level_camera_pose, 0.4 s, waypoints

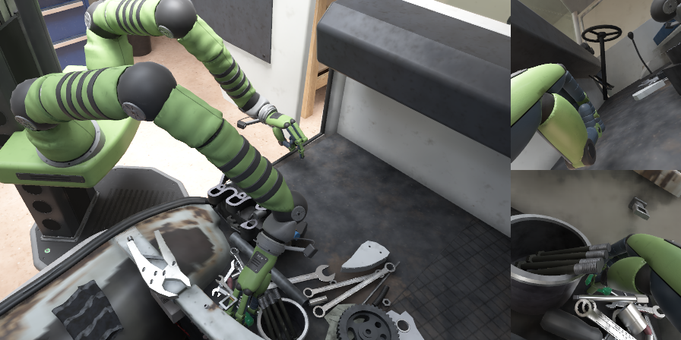R 5 857 448, -3 98 -21, -71 -17 -68, 13, tips 21 52 144, 25 81 146, 6 79 144. L 141 803 919, 54 64 -54, -42 77 49, 0, tips 22 -47 91, 15 -41 144, 6 -33 81. Camera 868, 0 69 73, 100 -1 0
R501714362497598479429483432013t500500500i500500500m500500500 L535701480554564446458577549000t500500500i500500500m500500500

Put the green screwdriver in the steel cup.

R502716363498598480429485431000t494502499i499487498m499483495
